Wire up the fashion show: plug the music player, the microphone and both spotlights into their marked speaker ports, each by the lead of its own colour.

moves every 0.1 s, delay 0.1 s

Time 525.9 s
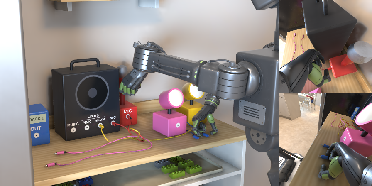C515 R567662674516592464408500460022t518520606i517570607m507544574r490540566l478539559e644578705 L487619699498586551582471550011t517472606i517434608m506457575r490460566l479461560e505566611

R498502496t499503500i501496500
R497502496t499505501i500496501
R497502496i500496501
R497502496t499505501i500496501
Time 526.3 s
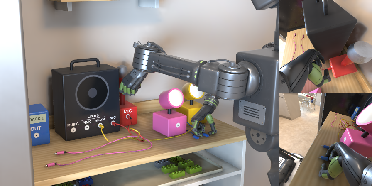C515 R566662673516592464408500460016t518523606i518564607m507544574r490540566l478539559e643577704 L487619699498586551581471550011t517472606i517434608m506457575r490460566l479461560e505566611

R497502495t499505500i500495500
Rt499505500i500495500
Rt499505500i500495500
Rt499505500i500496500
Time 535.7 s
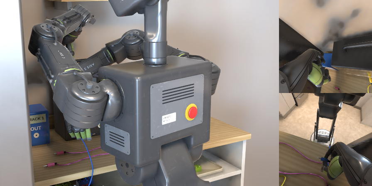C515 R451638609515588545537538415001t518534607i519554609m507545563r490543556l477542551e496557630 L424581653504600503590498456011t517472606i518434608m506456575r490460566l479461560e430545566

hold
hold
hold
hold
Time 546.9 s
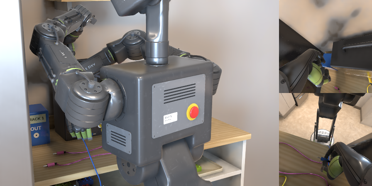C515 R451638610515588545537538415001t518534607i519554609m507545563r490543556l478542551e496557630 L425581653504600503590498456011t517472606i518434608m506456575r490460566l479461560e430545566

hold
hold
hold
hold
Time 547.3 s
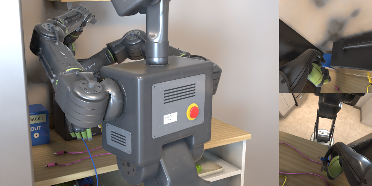C515 R451638610515588545537538415001t518534607i519554609m507545563r490543556l478542551e496557630 L425581653504600503590498456011t517472606i518434608m506456575r490460566l479461560e430545566

hold
hold
hold
hold
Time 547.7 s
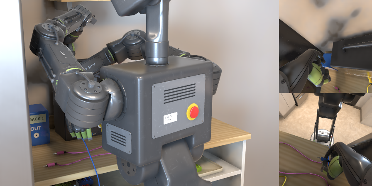C515 R451638610515588545537538415001t518534607i519554609m507545563r490543556l478542551e496557630 L425581653504600503590498456011t517472606i518434608m506456575r490460566l479461560e430545566

hold
hold
hold
hold
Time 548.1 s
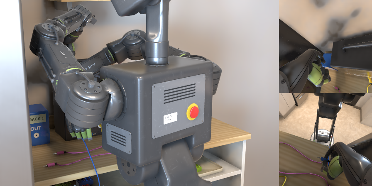C515 R451638610515588545537538415001t518534607i519554609m507545563r490543556l478542551e496557630 L425581653504600503590498456011t517472606i518434608m506456575r490460566l479461560e430545566

hold
hold
hold
hold
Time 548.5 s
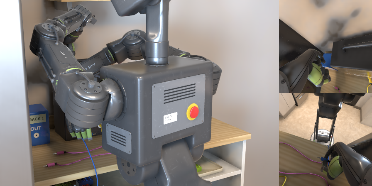C515 R451638610515588545537538415001t518534607i519554609m507545563r490543556l478542551e496557630 L425581653504600503590498456011t517472606i518434608m506456575r490460566l479461560e430545566

hold
hold
hold
hold
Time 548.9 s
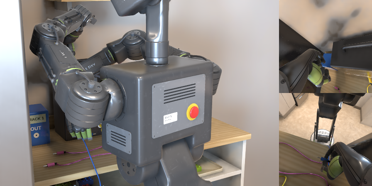C515 R451638610515588545537538415001t518534607i519554609m507545563r490543556l478542551e496557630 L425581653504600503590498456011t517472606i518434608m506456575r490460566l479461560e430545566

hold
hold
hold
hold
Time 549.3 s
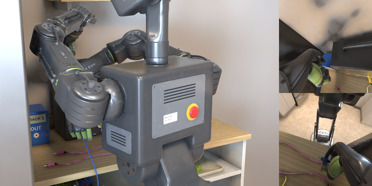C515 R451638610515588545537538415001t518534607i519554609m507545563r490543556l478542551e496557630 L425581653504600503590498456011t517472606i518434608m506456575r490460566l479461560e430545566

hold
hold
hold
hold
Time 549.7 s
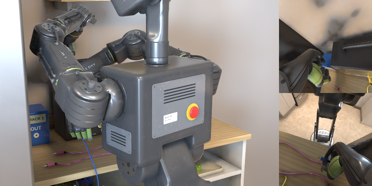C515 R451638610515588545537538415001t518534607i519554609m507545563r490543556l478542551e496557630 L425581653504600503590498456011t517472606i518434608m506456575r490460566l479461560e430545566

hold
hold
hold
hold
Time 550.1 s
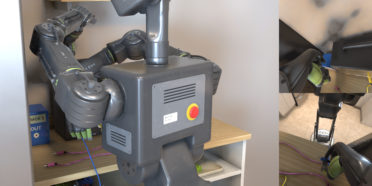C515 R451638610515588545537538415001t518534607i519554609m507545563r490543556l478542551e496557630 L425581653504600503590498456011t517472606i518434608m506456575r490460566l479461560e430545566

hold
hold
hold
hold
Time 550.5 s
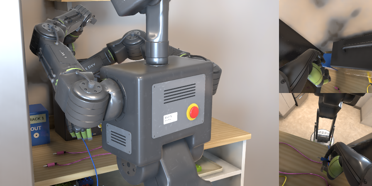C515 R451638610515588545537538415001t518534607i519554609m507545563r490543556l478542551e496557630 L425581653504600503590498456011t517472606i518434608m506456575r490460566l479461560e430545566

hold
hold
hold
hold
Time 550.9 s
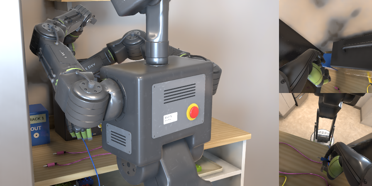C515 R451638610515588545537538415001t518534607i519554609m507545563r490543556l478542551e496557630 L425581653504600503590498456011t517472606i518434608m506456575r490460566l479461560e430545566

hold
hold
hold
hold
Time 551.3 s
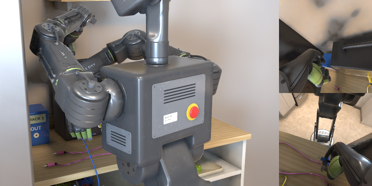C515 R451638610515588545537538415001t518534607i519554609m507545563r490543556l478542551e496557630 L425581653504600503590498456011t517472606i518434608m506456575r490460566l479461560e430545566

hold
hold
hold
hold
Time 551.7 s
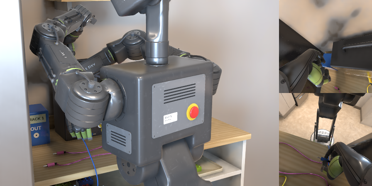C515 R451638610515588545537538415001t518534607i519554609m507545563r490543556l478542551e496557630 L425581653504600503590498456011t517472606i518434608m506456575r490460566l479461560e430545566

hold
hold
hold
hold
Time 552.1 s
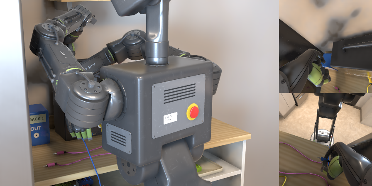C515 R451638610515588545537538415001t518534607i519554609m507545563r490543556l478542551e496557630 L425581653504600503590498456011t517472606i518434608m506456575r490460566l479461560e430545566

hold
hold
hold
hold
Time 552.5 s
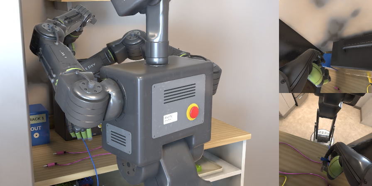C515 R451638610515588545537538415001t518534607i519554609m507545563r490543556l478542551e496557630 L425581653504600503590498456011t517472606i518434608m506456575r490460566l479461560e430545566

hold
hold
hold
hold
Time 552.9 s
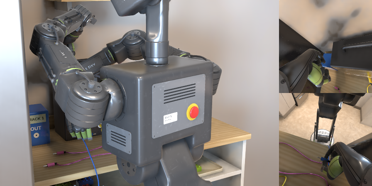C515 R451638610515588545537538415001t518534607i519554609m507545563r490543556l478542551e496557630 L425581653504600503590498456011t517472606i518434608m506456575r490460566l479461560e430545566

hold
R505490498503496503500
R510481497505491507500
R512475497506488509500
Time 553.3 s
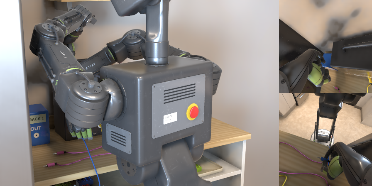C515 R451638610514588546537538415001t518534607i519554609m507545563r490543556l478542551e496555630 L425581653504600503590498456011t517472606i518434608m506456575r490460566l479461560e430545566

R513473497507487509500
R513472497507487509500
R513471496507487509500
R513471496507487509500t500514492i503485489
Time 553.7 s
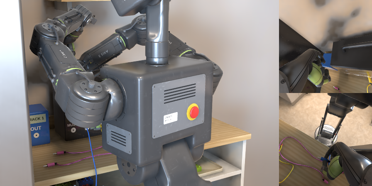C515 R456626609490583556546553429001t518534607i519554609m507545563r490543556l478542551e505542632 L425581653504600503590498456011t517472606i518434608m506456575r490460566l479461560e430545566

R513470497507487509500
R513469497507487509500
R513468497507487508500
R513466496507487508500
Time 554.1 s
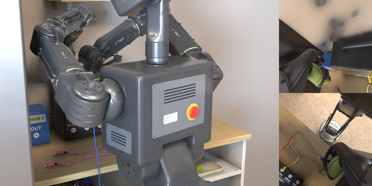C515 R460612608467573560550567445001t518534607i519554609m507545563r490543556l478542551e515531631 L425581653504600503590498456011t517472606i518434608m506456575r490460566l479461560e430545566

R514463496507487508500
R514461496507486509500
R514460496507486509500e538484497
R514458497507486508500e539487497
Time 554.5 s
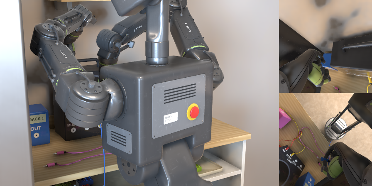C515 R465596607446561557550579463001t518534607i519554609m507545563r490543556l478542551e530522631 L425581653504600503590498456011t517472606i518434608m506456575r490460566l479461560e430545566

R513456497507487508500t501517490i503483487e540492499
R513455497506487508500t502520487i504480484e540497500
R513454496506486509500t502522485i505478482e541501501
R512453497507486509500t503525482i506476479e538503501
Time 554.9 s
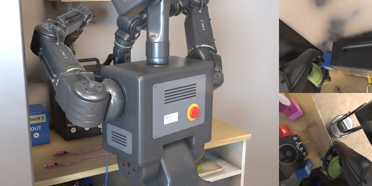C515 R471576606427548549545587481001t518534607i519554609m507545563r490543556l478542551e548518630 L425581653504600503590498456011t517472606i518434608m506456575r490460566l479461560e430545566

R511454497507487509500t503527480i506475476e535506501
R511455497507487509500t503528479i507474475e532508501 L500499498
R510455497507487509500e529510501
R509457498507488509500
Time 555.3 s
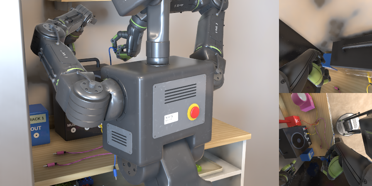C515 R476556605413532537534594499000t518535607i519554609m507545563r490543556l478542551e564521631 L425581653504600503590498456011t517472606i518434608m506456575r490460566l479461560e430545566

R508460498507489509500
R506465498506490508500
R505470499505492506500
R503477499504494505500
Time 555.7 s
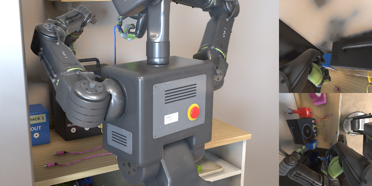C515 R479540605405518525521597511000t518535607i519555609m507545563r490543556l478542551e573525632 L425581653504600503590498456011t517472606i518434608m506456575r490460566l479461560e430545566

R502483498503496504500
R501490498t503525481i507474476
Rt502522485i506477480m500501499r500501499l500500499
Rt502518489i505480485m500501498r499501498l500501499
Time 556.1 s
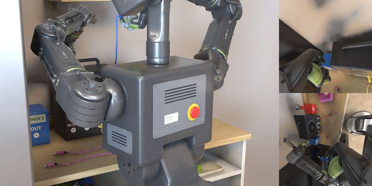C515 R481530605402511517514597518000t518535607i519555609m507545563r490543556l478542551e575527632 L425581653504600503590498456011t517472606i518434608m506456575r490460566l479461560e430545566

Rt501513492i504483488
Rt501512493i504484489
Rm500500501r500500501l500499501
hold
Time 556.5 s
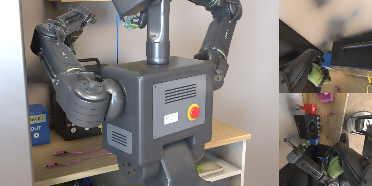C515 R481530605402511518514597518001t518534607i519554609m507546561r489544554l478543550e575527632 L425581653504600503590498456011t517472606i518434608m506456575r490460566l479461560e430545566

R499500497
hold
hold
hold
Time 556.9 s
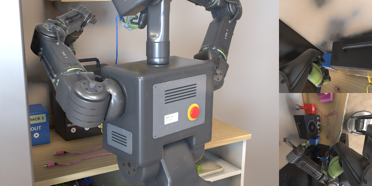C515 R480530604402511518514597517001t518534607i519554609m507546562r490544555l477542551e575526632 L425581653504600503590498456011t517472606i518434608m506456575r490460566l479461560e430545566

hold
hold
hold
hold
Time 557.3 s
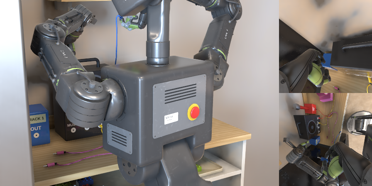C515 R480530604402511518514597517001t518534607i519554609m507546562r490544555l477542551e575526632 L425581653504600503590498456011t517472606i518434608m506456575r490460566l479461560e430545566

hold
hold
hold
hold
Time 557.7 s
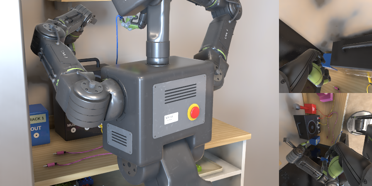C515 R480530604402511518514597517001t518534607i519554609m507546562r490544555l477542551e575526632 L425581653504600503590498456011t517472606i518434608m506456575r490460566l479461560e430545566

hold
hold
hold
hold
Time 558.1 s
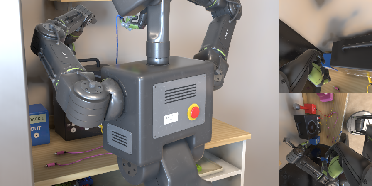C515 R480530604402511518514597517001t518534607i519554609m507546562r490544555l477542551e575526632 L425581653504600503590498456011t517472606i518434608m506456575r490460566l479461560e430545566

hold
hold
hold
hold
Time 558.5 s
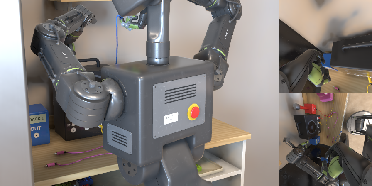C515 R480530604402511518514597517001t518534607i519554609m507546562r490544555l477542551e575526632 L425581653504600503590498456011t517472606i518434608m506456575r490460566l479461560e430545566

hold
hold
R502499500
R505499503
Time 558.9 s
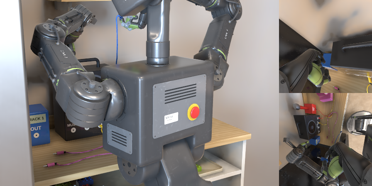C515 R480530605402511518514597518001t518534607i519554609m507546562r490544555l477542551e575526632 L425581653504600503590498456011t517472606i518434608m506456575r490460566l479461560e430545566

R509499506
R511500509e514511502
R514500512
R517500514
